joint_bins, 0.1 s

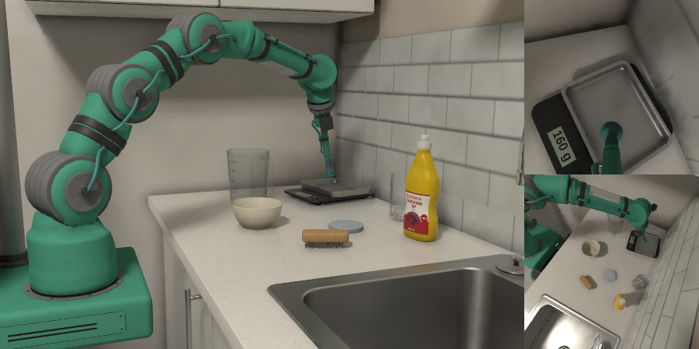R joints -25 36 12 59 -5 60 102, 753 370 73, 28 30 -91, 95 -18 24, 40. Torso joints 514. Camera 80 -1001 345, 32 93 -18, 95 -32 0

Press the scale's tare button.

130 115 135 142 139 113 125 255 128
